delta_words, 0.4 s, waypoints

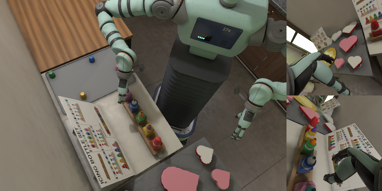R -30 973 469, 0 100 -1, -21 0 -98, 45, tips 12 10 104, 18 68 106, 4 68 105. L 459 892 298, 0 100 0, 31 0 95, 81, tips 13 10 103, 18 -89 104, 3 -90 105. Base. Camera 1137, 6 90 44, 100 -7 0

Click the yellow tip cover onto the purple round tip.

R left 144 down 57 away 56 tipaway 0 open 1t500500500i500500500m500500500 L right 0 tipaway 0 B500500500
